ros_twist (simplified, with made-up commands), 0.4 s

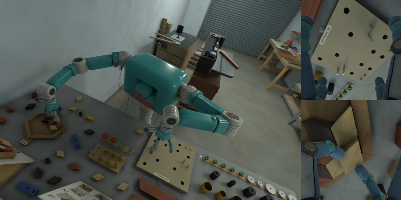R 574 -374 48, 0 0 -100, -96 30 0, 27, tips 0 -21 112, 98 0 107, 0 19 112, -98 0 107. L 389 308 238, 0 0 -100, 0 -100 0, 126, tips 0 73 123, 73 0 123, 0 -73 123, -73 0 123. Base. Camera 833 408 893, -68 -33 -66, -57 80 19

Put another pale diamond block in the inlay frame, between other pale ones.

right_twist: {linear: {x: -0.002, y: -0.001, z: -0.022}, angular: {x: 0.00, y: 0.00, z: 0.00}}
right_gripper: {position: 0.012}
right_thumb: {thumb_x: 0.000, thumb_y: 0.000, thumb_z: 0.000}
right_index: {index_x: 0.000, index_y: 0.000, index_z: 0.000}
right_middle: {middle_x: 0.000, middle_y: 0.000, middle_z: 0.000}
right_ring: {ring_x: 0.000, ring_y: 0.000, ring_z: 0.000}
left_twist: {linear: {x: 0.000, y: 0.000, z: 0.000}, angular: {x: 0.00, y: 0.00, z: 0.00}}
left_gripper: {position: 0.126}
left_thumb: {thumb_x: 0.000, thumb_y: 0.000, thumb_z: 0.000}
left_index: {index_x: 0.000, index_y: 0.000, index_z: 0.000}
left_middle: {middle_x: 0.000, middle_y: 0.000, middle_z: 0.000}
left_ring: {ring_x: 0.000, ring_y: 0.000, ring_z: 0.000}
cmd_vel: {linear: {x: 0.000, y: 0.000}, angular: {z: 0.000}}
